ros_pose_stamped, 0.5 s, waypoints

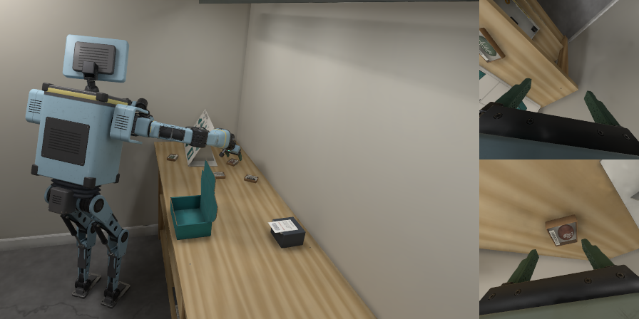R 554 -677 907, 57 -13 -81, 22 98 -1, 84. L 526 -79 979, 29 -12 -95, 38 93 0, 104. Base. Camera -1322 -1111 1754, 89 19 -41, 25 -96 10
right_pose: {position: {x: 0.5539, y: -0.6766, z: 0.9071}, orientation: {x: 0.104, y: 0.945, z: -0.037, w: 0.308}}
right_gripper: {position: 0.0844}
left_pose: {position: {x: 0.5264, y: -0.0790, z: 0.9786}, orientation: {x: 0.190, y: 0.969, z: -0.031, w: 0.154}}
left_gripper: {position: 0.1037}
base: {forward: 0.0000, left: 0.0000, turn_left: 0.000}

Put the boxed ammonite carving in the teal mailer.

right_pose: {position: {x: 0.5700, y: -0.6665, z: 0.8717}, orientation: {x: 0.100, y: 0.946, z: -0.036, w: 0.307}}
right_gripper: {position: 0.0704}
left_pose: {position: {x: 0.5270, y: -0.0789, z: 0.9781}, orientation: {x: 0.190, y: 0.969, z: -0.031, w: 0.153}}
base: {forward: 0.0001, left: 0.0000, turn_left: 0.000}
